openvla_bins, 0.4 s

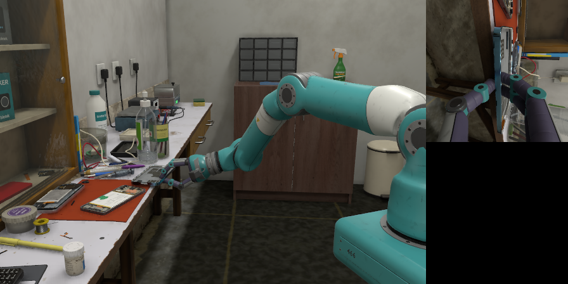R -128 96 1090, -94 28 20, -32 -94 -16, 1, tips 0 -8 122, 10 7 123, -10 7 122. Camera 369, -1 -97 -25

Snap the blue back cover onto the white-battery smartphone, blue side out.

127 128 129 127 99 122 8 128 127 128 128 128 128 128 128 128
